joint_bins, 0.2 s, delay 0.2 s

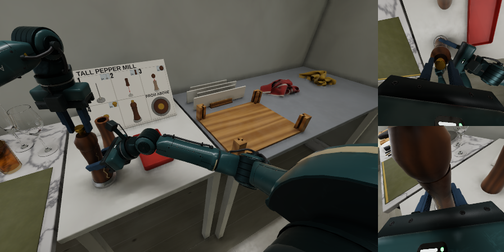R joints 42 26 -50 93 59 -39 -12, 573 5 94, 52 73 -44, 81 -58 0, 45. L joints 98 0 -83 47 -89 100 -161, 569 2 232, 0 1 -100, -48 -88 0, 34. Torso joints 328. Base. Camera 102 -48 510, 67 -44 -60, -55 -83 0

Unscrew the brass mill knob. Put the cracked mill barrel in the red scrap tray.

128 128 128 128 128 128 128 83 128 128 128 128 129 128 203 0 128 128 128 128
